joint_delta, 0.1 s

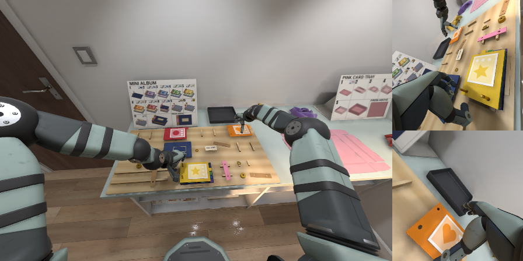R joints 107 19 20 51 12 -20 -29, 714 -301 63, 1 1 -100, 100 2 1, 81, tips 13 -23 96, 18 103 96, 3 103 98, -10 103 94. L joints 129 20 39 125 24 19 -30, 448 54 75, -2 -1 -100, -84 54 1, 27, tips 13 -13 91, 13 -69 92, 5 -37 63, -8 -34 56. Torso joints 679. Base. Camera 137 -5 614, 70 -4 -71, -6 -100 0

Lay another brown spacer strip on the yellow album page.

R500501500500499500500500t500500500i500501500m500499500r500500500 L500618435475392373193496t500497500i500504499m500500500r500501500 B500500500
